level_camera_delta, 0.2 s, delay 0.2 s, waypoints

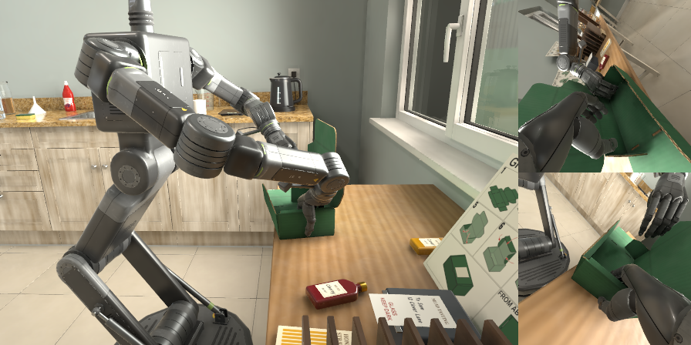R 116 436 873, 0 100 0, -20 0 98, 13, tips 16 43 121, 21 71 125, 4 71 125, -12 69 121, -27 86 110. L 83 338 1074, 40 91 -4, -12 10 99, 48, tips 15 -16 125, 21 -80 126, 4 -78 126, -12 -75 122, -28 -77 110. Base. Camera 1216, -1 29 96, 100 3 0

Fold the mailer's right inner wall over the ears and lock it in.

R500501499500500500488t502526486i499478493m500491496r500495498l499502499 L490494474486468509503t500502500i500499500m500499500r500494500l500495499 B500501500
